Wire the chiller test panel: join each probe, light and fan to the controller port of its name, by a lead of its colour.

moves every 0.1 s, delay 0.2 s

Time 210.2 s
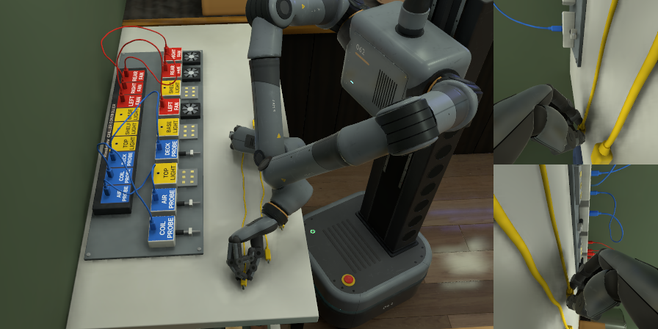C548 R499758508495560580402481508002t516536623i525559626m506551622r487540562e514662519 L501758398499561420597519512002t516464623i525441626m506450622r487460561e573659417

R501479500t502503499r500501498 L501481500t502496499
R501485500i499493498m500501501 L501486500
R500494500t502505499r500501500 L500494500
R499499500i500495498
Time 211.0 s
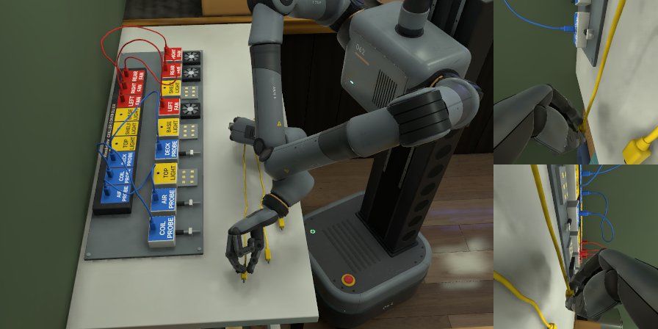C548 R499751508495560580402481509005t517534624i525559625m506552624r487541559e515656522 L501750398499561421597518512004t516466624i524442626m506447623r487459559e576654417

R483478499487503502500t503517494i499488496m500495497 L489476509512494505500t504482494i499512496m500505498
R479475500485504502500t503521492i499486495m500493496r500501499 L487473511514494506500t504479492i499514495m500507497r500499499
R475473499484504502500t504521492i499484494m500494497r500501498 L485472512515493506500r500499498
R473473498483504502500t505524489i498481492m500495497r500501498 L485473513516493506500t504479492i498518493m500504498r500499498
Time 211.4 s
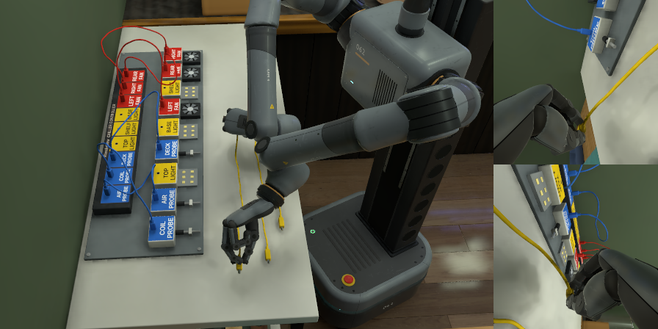C548 R492742507497573569403481516000t516537623i525559626m506548621r487542560e514648533 L497742402500573431595523523000t516463623i525441626m506452621r487458560e581651416

R472474498483504503500t506527487i498479491m500493496r500501498 L484474513516493507500t505476490i498520492m500505497r500499498
R471475498484504503500m500494496 L483475514516493507500t506472487i498523490m500507496
R470477497484504503500i498477491m500494497 L482476516516493506500
R469478496484503502500t506526488e500493527 L481478517516493506500t507472487
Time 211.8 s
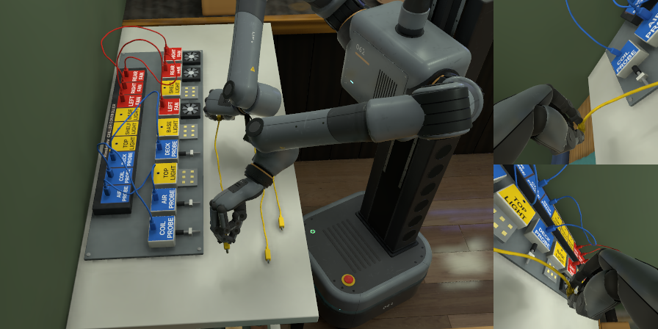C548 R480732505498587549405483526000t516539622i525560626m506546620r486543557e512642548 L490732408498587450589524539000t515462623i525441626m506454620r486457557e584649415

R468479495484503502500 L480479519516493507500
R467480494484504503500t506527488i498475490m500493496 L479480520516493507500t507470486i498525489m500507496
R466482494483504503500 L478481521516493507500t508466483i498527488m500509495
R466484493483504503500 L478483521516493506500t509463479i498529486m500511493
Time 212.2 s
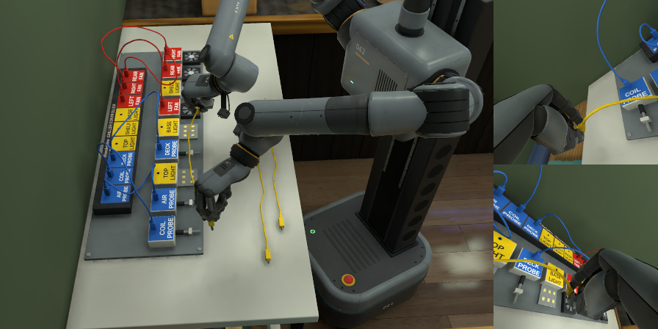C548 R466723502497596527407487535000t516539622i525560626m506546621r486543557e512640559 L481723417493596472581522554000t515462623i525441626m506454620r486457557e583649416

R465485493484504502500 L477484522516493506500t509462478i498530485
R465487493484504502500t507530486i498474489m500492496 L477486523516493507500t509462478i497531485m500512492
R464489492483504503500t508533482i498472487m500490494 L477489524517493507500
R463491492483504503500t509537480i498470486m500489493 L476491525517493507500
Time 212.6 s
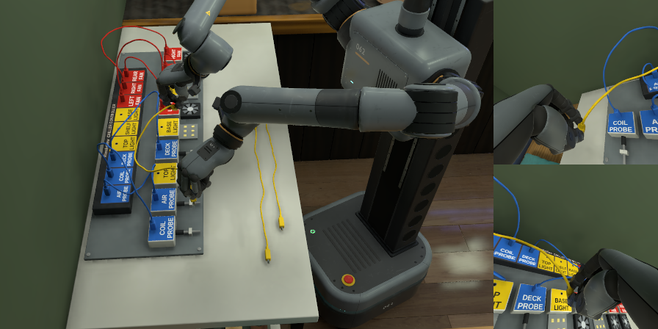C548 R451716499495600503410494543000t515539623i525560627m506545621r486543557e510643566 L471716427486599494573515567000t515461623i525440626m506455620r486457557e578651418

R462495493483504503500t509538478i498469485m500488492 L475494526516493507500
R462498493483503503500t509539478i497468485m500488492e492511503 L475498528516493507500
R461503494484503503500 L475503530516493507500
R462508496484504503500 L475508531516493507500i497532484
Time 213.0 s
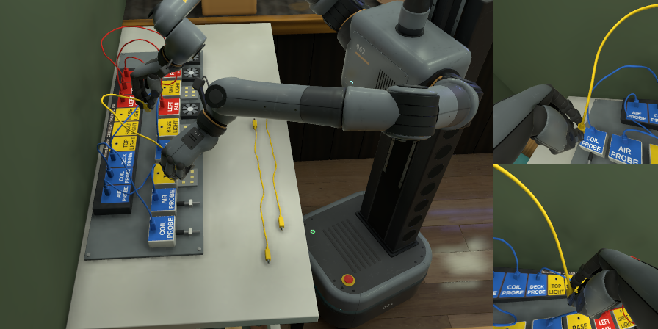C548 R436714495491598481412501548000t516539623i525560627m506544620r486543557e507647568 L461713437476596513565506576000t515461623i525440626m506455620r486457557e573654420

R464517500484504503500i497466484m500487492 L476517534516494506500e479513515
R466525505484504502500 L478525535515494506500
R473533511487503502500 L483532534512495505500
R480537516489502502500 L488537532510496504500
